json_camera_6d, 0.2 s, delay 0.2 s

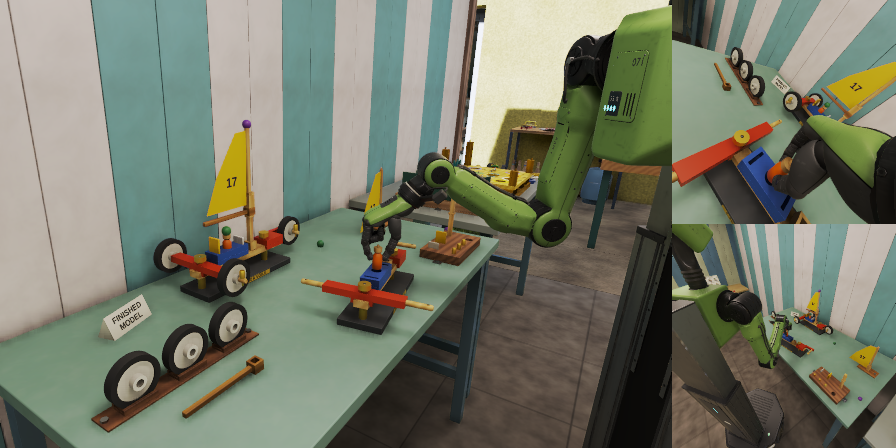R 93 69 979, -7 95 31, -100 -7 -1, 8, tips 15 31 124, 16 62 125, 6 45 63, -10 43 56. Base. Camera 493, 3 -95 -31
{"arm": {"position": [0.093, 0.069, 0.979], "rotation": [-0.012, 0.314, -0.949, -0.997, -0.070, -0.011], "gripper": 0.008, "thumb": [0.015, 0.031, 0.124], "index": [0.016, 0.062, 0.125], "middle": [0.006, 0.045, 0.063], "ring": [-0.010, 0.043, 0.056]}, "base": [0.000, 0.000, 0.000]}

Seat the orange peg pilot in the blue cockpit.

{"arm": {"position": [0.093, 0.078, 0.982], "rotation": [-0.012, 0.314, -0.949, -0.997, -0.070, -0.011], "gripper": 0.000, "thumb": [0.016, 0.043, 0.120], "index": [0.017, 0.052, 0.122], "middle": [0.006, 0.045, 0.063], "ring": [-0.010, 0.042, 0.056]}, "base": [0.000, 0.000, 0.000]}
